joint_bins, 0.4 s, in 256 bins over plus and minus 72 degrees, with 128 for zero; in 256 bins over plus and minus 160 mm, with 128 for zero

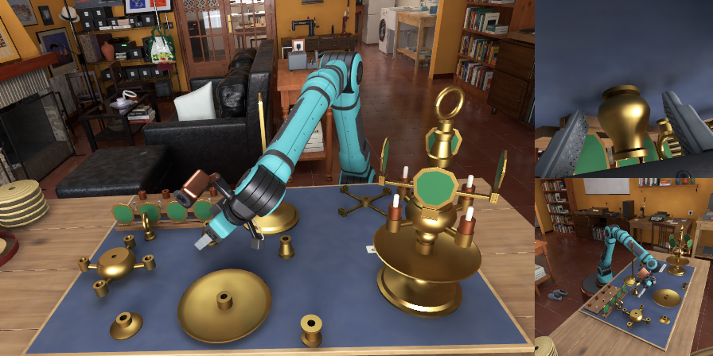R joints 11 23 84 -46 79 103, 830 -310 884, -15 -69 -71, 98 -21 0, 71. Base. Camera 1446 58 1405, -83 -28 -47, -28 96 -8

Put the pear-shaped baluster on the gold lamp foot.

128 128 129 128 127 128 79 128 128 128
